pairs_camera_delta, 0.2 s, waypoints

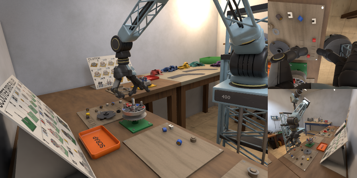R -39 40 866, 8 96 28, 84 -22 50, 25, tips 0 -25 158, 30 124 157, 0 23 160, -30 124 157. Base. Camera 321, -9 -96 -26

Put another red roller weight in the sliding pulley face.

position x=+1 y=+25 z=+23 rotation rx=-1.3 ry=+0.4 rz=-0.2 thumb thumb_x=+0 thumb_y=+0 thumb_z=+0 index index_x=+0 index_y=+0 index_z=+0 middle middle_x=+0 middle_y=+0 middle_z=-1 ring ring_x=+0 ring_y=+0 ring_z=+0 | base forward=+0 left=+0 turn_left=+0.0
